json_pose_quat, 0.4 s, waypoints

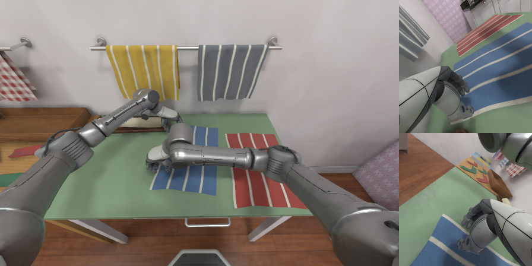R 474 168 848, 0 -2 -100, 11 99 -2, 33, tips 14 26 134, 25 76 135, 7 75 135, -11 76 132. L 716 145 847, 0 1 -100, -14 99 1, 33, tips 15 -26 134, 25 -75 135, 7 -75 135, -11 -76 132. Base. Head 0 46. Camera 137 2 1426, 69 0 -72, 0 -100 0
{"right": {"position": [0.474, 0.168, 0.848], "rotation": [0.000, -0.056, -0.998, 0.011], "gripper": 0.033, "thumb": [0.014, 0.026, 0.134], "index": [0.025, 0.076, 0.135], "middle": [0.007, 0.075, 0.135], "ring": [-0.011, 0.076, 0.132]}, "left": {"position": [0.716, 0.145, 0.847], "rotation": [0.000, -0.068, 0.998, 0.006], "gripper": 0.033, "thumb": [0.015, -0.026, 0.134], "index": [0.025, -0.075, 0.135], "middle": [0.007, -0.075, 0.135], "ring": [-0.011, -0.076, 0.132]}, "base": [0.000, 0.000, 0.000], "head": [0.000, 0.799]}

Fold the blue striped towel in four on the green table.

{"right": {"position": [0.474, 0.167, 0.848], "gripper": 0.034, "thumb": [0.015, 0.026, 0.134], "index": [0.025, 0.076, 0.136], "middle": [0.007, 0.075, 0.136]}, "left": {"position": [0.717, 0.143, 0.848], "gripper": 0.034, "thumb": [0.014, -0.026, 0.134], "middle": [0.007, -0.076, 0.135], "ring": [-0.011, -0.077, 0.132]}}
